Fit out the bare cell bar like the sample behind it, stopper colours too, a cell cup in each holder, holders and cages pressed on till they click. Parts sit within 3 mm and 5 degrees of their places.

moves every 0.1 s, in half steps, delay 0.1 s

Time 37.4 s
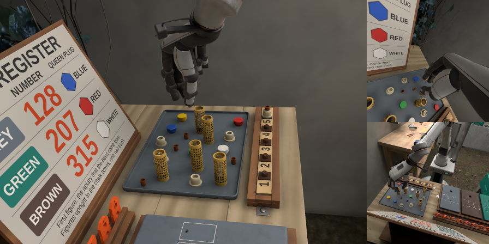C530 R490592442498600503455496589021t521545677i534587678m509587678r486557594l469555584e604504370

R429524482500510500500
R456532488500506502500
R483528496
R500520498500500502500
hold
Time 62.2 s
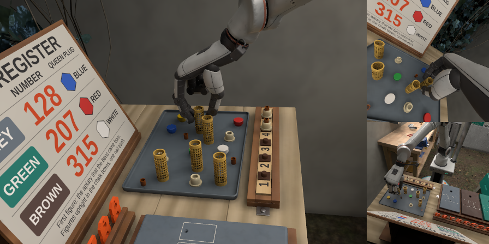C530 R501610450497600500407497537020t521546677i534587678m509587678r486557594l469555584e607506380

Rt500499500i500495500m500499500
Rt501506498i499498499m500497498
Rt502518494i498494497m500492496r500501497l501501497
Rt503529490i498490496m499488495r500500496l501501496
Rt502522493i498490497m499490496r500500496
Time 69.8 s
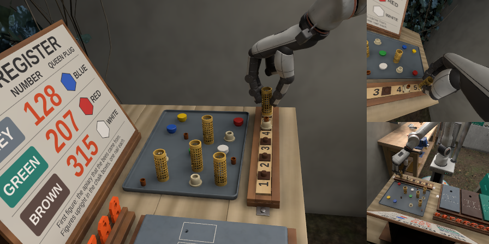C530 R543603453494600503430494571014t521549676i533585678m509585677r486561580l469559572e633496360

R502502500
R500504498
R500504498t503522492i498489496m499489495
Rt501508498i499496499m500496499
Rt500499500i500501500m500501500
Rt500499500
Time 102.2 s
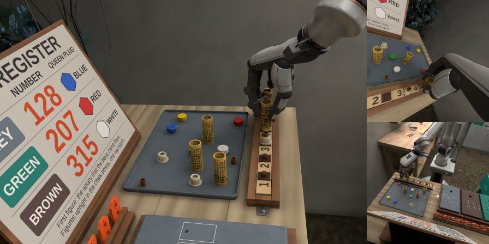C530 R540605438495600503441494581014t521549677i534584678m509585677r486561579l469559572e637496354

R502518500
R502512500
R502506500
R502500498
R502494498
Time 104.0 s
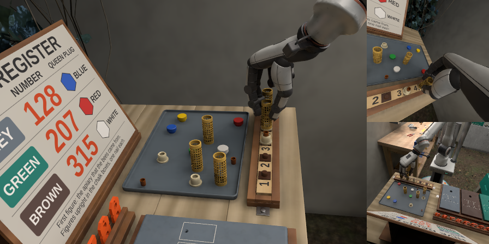C530 R540604438496600503441495581016t521548677i534585678m509586678r486561579l469559572e637496354

Rt500499500i500502500m500502500
Rt500498500i500502500m500502500
R502500500t500494500i500505500m500505500r500499502l500499502
Rt501494500m500506500
Rt501497500i499503500m500503500r500497508l501497507
Rm500499500r500498505l501498504
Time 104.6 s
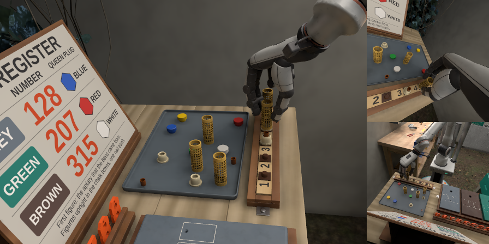C530 R540604438496600502441496581028t521542677i534591678m509592678r486560581l468559573e637496354

Rr500496506l501498508
Rr500497505
Rl501500505
Rr500500503
Rr500501502l501500502
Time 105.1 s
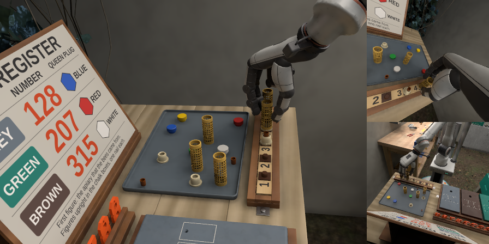C530 R540604438496600502441496581028t521542677i533592678m509591678r486555590l469556583e637496354

R500496500r500501502
R500484500r500501502
R498468498
R489448496500498500500
R473438492t500504500i500496500m500498501
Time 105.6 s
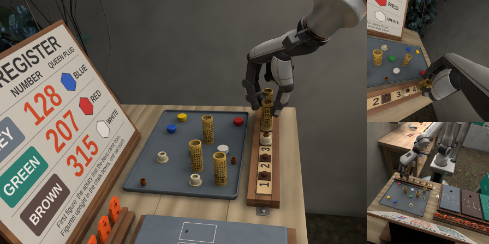C530 R540599438496600502441495581028t521542677i533592678m509591678r486557593l470556585e638496353

R443446486500494500500t500505499i500497499m500499500l500500499
R416468478500490498500t501514496i499492498m500494498r500501497l500500497
R403486476500490498500t500501500i500499500m500498500r500501500l500500499
R401492474500490500500t500497501l500500501
R401498474500490502500m500501501
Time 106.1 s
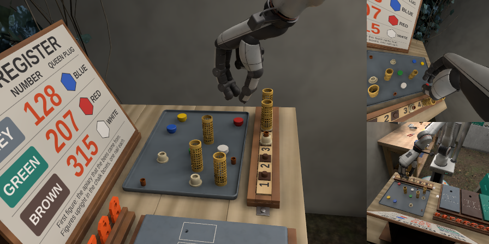C530 R520589433497600502436496577016t521549676i533586678m509587678r486557592l470556583e633496356

R403500474500490502500
R403504474500490502500
R401506474500490502500
R403510476500490502500
R410516477500490502500
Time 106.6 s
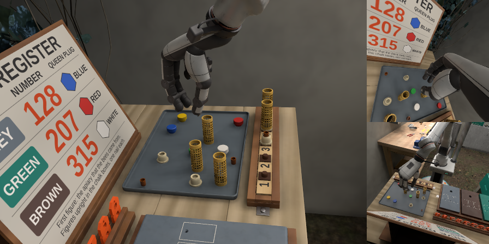C530 R493590426498600502429497570021t521545677i533587678m509588678r486558593l470556585e615500364

R426526481501492504500
R447536486501494504500
R475534494
R494526499
R502514500
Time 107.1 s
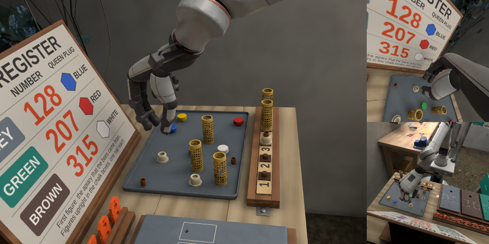C530 R478598422498600502425497566021t521545677i533587678m509588678r486558594l470556585e600506367

hold
hold
hold
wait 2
R504512499
R504528499
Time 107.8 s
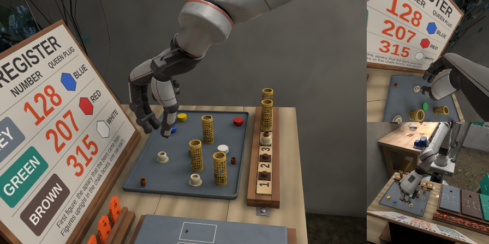C530 R478599422497600503425496566021t521545677i533587678m509588678r486558594l470556585e600506367

R504546499
R502554502
R502552500
R502542500
R502530500
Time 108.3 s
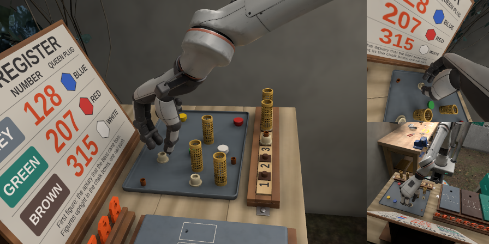C530 R478611422497600502425496566021t521545677i533587678m509588678r486558594l470556585e597508369

R502520500
R502508500
hold
hold
Rt500503500i500497500m500497500
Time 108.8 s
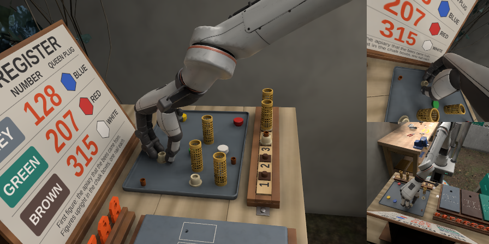C530 R478617422497600503425496566021t521545677i533587678m509588678r486558594l470556585e595509369

R502498500t500505500i500495500m500495500
Rt500505500i500495500m500495500
Rt500505500i500495500m500494500
Rt500499500i500499500m500494500
Rt500505499i499496499m500497499
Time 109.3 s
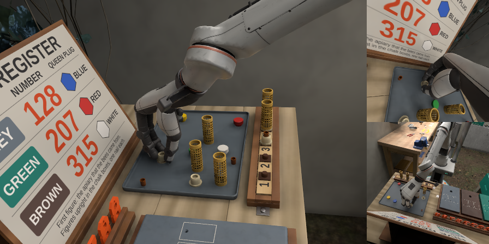C530 R478616422497600503425496566012t521549677i534583679m509581679r486558594l470556585e595509369

Rt502518494i498491497m500494496r500500497l501500497
Rt502525491i498489496m499492495r500500496l501501496
Rt502523492r500500496
Rt501522493i498487496m499490496r500500496l501501496
Ri498487495m500490495r500500496
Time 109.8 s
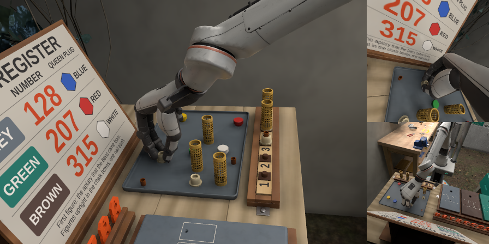C530 R478616422497600503425496566008t522552676i534582678m508580678r486558589l470557581e595509369

Rt501522492r499500496l500501497
Rt502523492i497487495m500490495r499501496l500501497
R502496500t502524491r500501496l500501497
R502484500t502525491m499489495r500501496l500501497
R504468499i497486495r500501497l500501497
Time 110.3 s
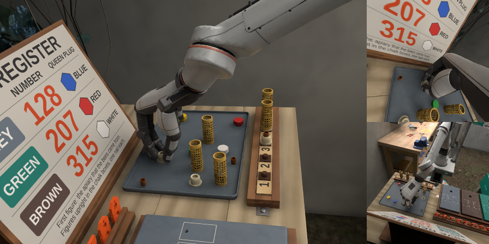C530 R478616422497600503425496566007t522552676i534581678m509580677r486558583l469558575e595509369

R510446499t502526490r499502498
R520430497r499502498
R541424490498502500500t502528489i496485494m500488494
R564436484t502529489i496484494m500487494r500502499l500500499
R582452482500504498500
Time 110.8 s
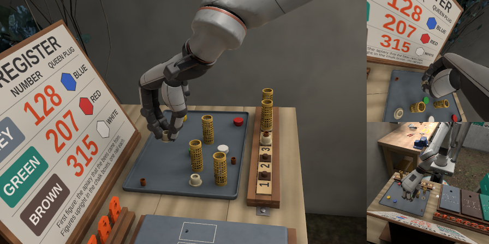C530 R485600420496600502426496567006t522553676i534581678m508580677r485560580l469559573e604504366

R592472480
R600486477500504498500
R600494477
R600502477497504496500
R600508477497504496500
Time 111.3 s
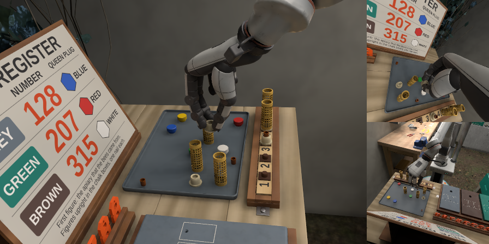C530 R510595415496600503428495569006t522553676i535581678m508580678r486561579l468559572e627497358

R596516478499504496500
R592526480
R573540485499502496500
R549548489
R523542494
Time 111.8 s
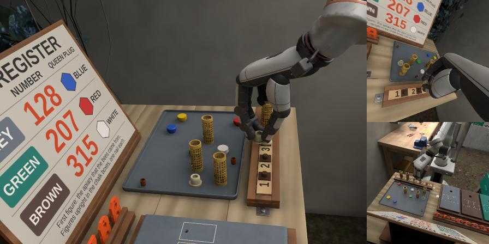C530 R533602410496600503430495571006t522553676i535581678m508580678r486561579l468559572e646496349

R508532497498502498500
hold
R500504500500500498500
hold
Ri496483494
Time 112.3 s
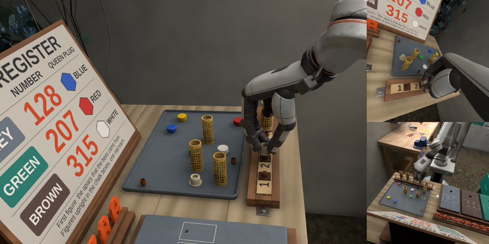C530 R535607409498600502430497572006t522553676i535581678m508580678r486561579l468559572e645496350

hold
hold
R502504500
R504510499500500502500
R504512499
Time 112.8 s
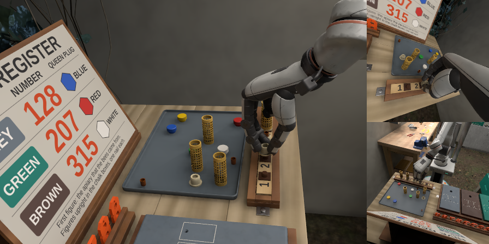C530 R535608409498600502430497572006t522553676i535581678m508580678r486561579l468559572e645496350

R502510500
R500510500
R500508500t502528489i495482493
hold
hold
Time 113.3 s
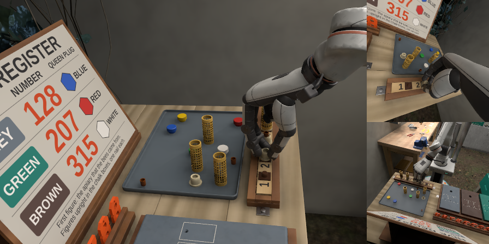C530 R535611409497600503430496572006t522553676i534581678m508580678r486561579l468559572e644496350

R502504500
R502508502
R502512502
R502516500
R502518500
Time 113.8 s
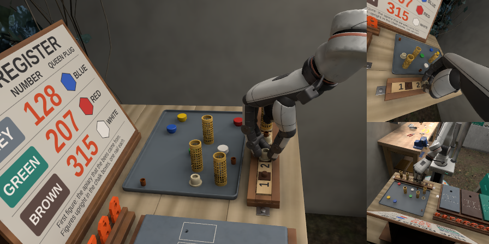C530 R535611409496600503430496572006t522553676i534581678m508580677r486561579l468559572e643496350

R502522500
R504526499t503530488i497484494
R504528499
R504528499
hold
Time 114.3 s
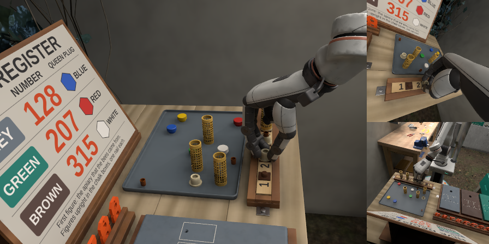C530 R534612409496600503430495572007t522552676i534581678m508579677r486561579l468559572e643496351

R504522499
R504514499
R504508499
R502502502
R502496502
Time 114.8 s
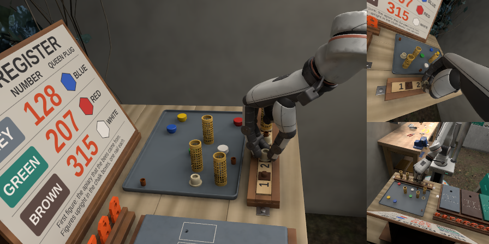C530 R535611409496600503430495572006t522553676i534581678m508580677r486561579l468559572e644496350

R502494500
R502494500
hold
hold
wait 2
R500500500
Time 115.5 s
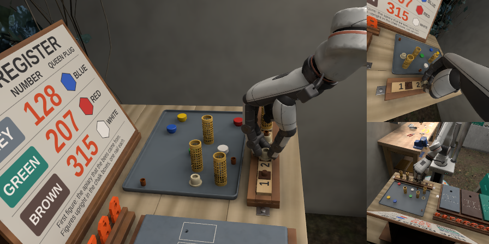C530 R535611409497600503430496572006t522553676i534582679m508580678r486561579l468559572e644496350

R500502500t503528489m500486493
R502504500
R502504500t502522492i497488495m500489494
Rt501508498i499496499m499496499
Rt500499500i500501500m499500500
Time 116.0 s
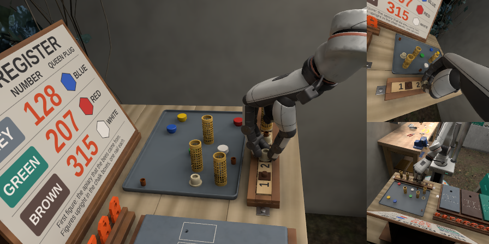C530 R535611409497600503430496572007t522552676i534582679m509580678r486561579l468559572e644496350

Ri500501500m499501500
Rt500499500i500501500m500502500
Rt500498500i500502500m500502500
Rt500495500i499506500m500506500r500499502l500499502
Rt500494500i499505499m501507500r500500505
Rt500497500i499503499r500499506l501497507
Ri500500499m501501500r500495507l501499504
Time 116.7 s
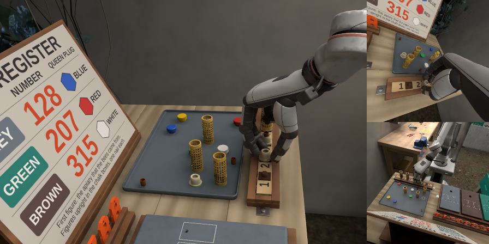C530 R535612409497600503430496572022t522546676i534589678m508588678r486561583l468558574e644496350

Ri500499500r500497508l501498507
Rm500499500l501499506
Rr500500503l501499505
Rr500500502
Rl501500501
R500496500
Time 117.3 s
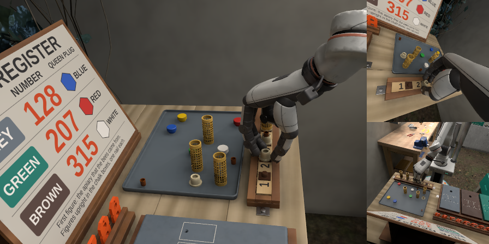C530 R535611409497600503430496572021t522546676i534588678m509588678r486557593l470555584e643496350

R500484500500498500500r500500501
R500472502500496500500
R496466503500486500500
R493464505500476500500
R491470505500474500500t500503500i500499500m500499500
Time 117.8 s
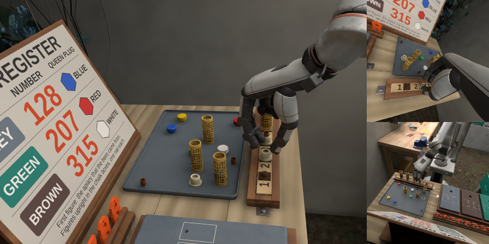C530 R534606409497600503425496566021t522546676i534588678m509588678r486557594l470555584e646496349

R491478505500474502500t501512497i499494499m500494498r500500497l500501498
R491486505498474502500t500504499i500498499m500498499r500500499l500501500
R491488507498472502500t501511497i499494498m500494498r500500497l500500498
R491492505500472500500t499494502i501502501m500502501r500500502l500499501
R491492505500470500500
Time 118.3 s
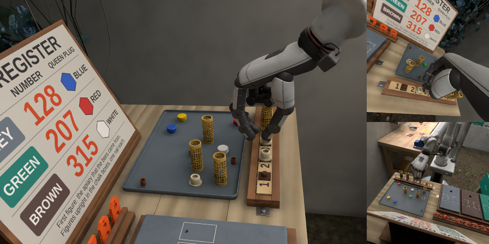C530 R531601410496600501411495545005t523556674i533583676m509583676r486557591l470556583e645496349

R489492506498468502500
R487494506498466502500
R487494506498464502500
R489494506498464502500
R489496506498464502500
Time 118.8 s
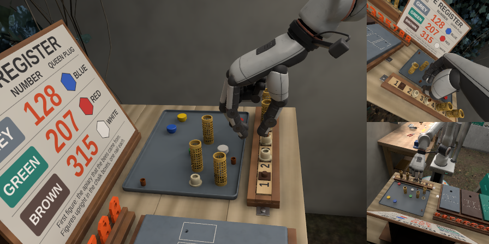C530 R527598412494600500401494514017t521548677i534586678m509586677r486557594l469555584e639496353

R487496506498466502500
R487496506498466500500
R489498506498464500500
R489500506498464500500
R489498506498466500500
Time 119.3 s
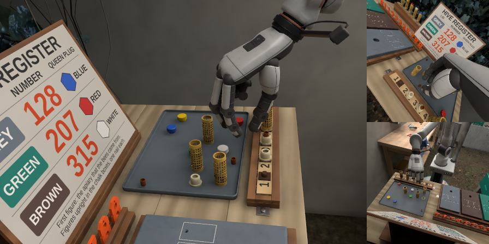C530 R523597413493600498402493480017t521548677i534586678m509586677r486557594l469555584e630496361

R486498504498466500500
R487498506498466500500
R487500506498466500500
R489500506498464500500
R488500504498464500500
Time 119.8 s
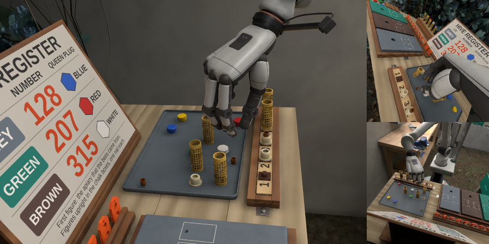C530 R519597414494600495414492449017t521548677i534586678m509586677r486557594l469555584e620500371

R488500504498466500500
R486502504500466500500
R488508504500472500500
R494516503498484500500
R500516500
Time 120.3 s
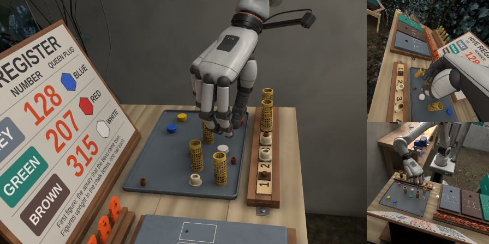C530 R516598415495600493433491426017t521548677i534586678m509586677r486557594l469555584e609505380

hold
R502500498500500500500
hold
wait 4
R504498497
hold
